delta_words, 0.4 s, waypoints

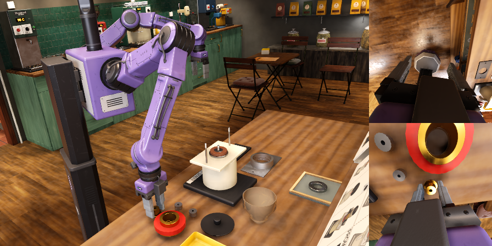R -144 616 799, 0 100 0, -62 0 -78, 37. L 53 380 1591, 0 100 0, 52 0 -85, 94. Base. Camera 633, -3 38 93, 100 8 0

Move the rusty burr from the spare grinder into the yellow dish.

R right 5 up 31 away 2 tipaway 0 open 4 L right 0 B500500500
